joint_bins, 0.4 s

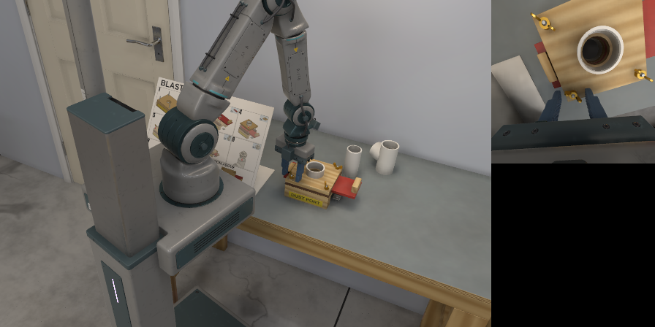R joints 10 34 -5 136 16 12 -30, 392 -86 84, -1 0 -100, 1 -100 0, 40. Torso joints 598. Base. Camera -551 -699 944, 61 52 -59, 66 -75 2

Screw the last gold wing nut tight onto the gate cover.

128 129 128 127 128 128 128 1 128 128 128 128
